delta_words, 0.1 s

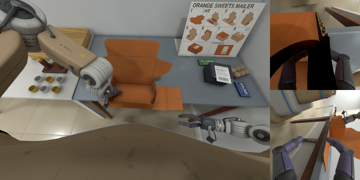R 251 554 94, -90 38 22, -32 -91 25, 66, tips 0 -42 142, 0 41 143. L -130 534 251, 1 94 34, -100 -1 6, 4, tips 0 13 129, 0 -8 129. Base. Head 3 63. Camera 1336, 0 89 45, 100 0 0

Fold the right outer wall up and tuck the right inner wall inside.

R right 17 down 51 away 12 tipaway 8 ccw 3 tipright 2 open 1t500500500i500501500 L left 1 down 5 away 1 tipaway 1 close 4t500494497i500510495 B500500500
